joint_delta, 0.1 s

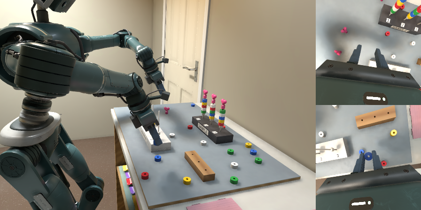R joints 98 62 -114 128 -121 61 63, 429 -221 116, 41 9 -91, 22 -98 0, 22. L joints 99 42 -105 116 -115 79 91, 487 169 169, 44 11 -89, 23 -97 0, 40. Torso joints 420. Base. Camera 367 -906 460, 8 95 -31, 100 -8 2

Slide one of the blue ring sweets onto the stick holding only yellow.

R515410525509519545584498 L482541482454465446437500 B500500500
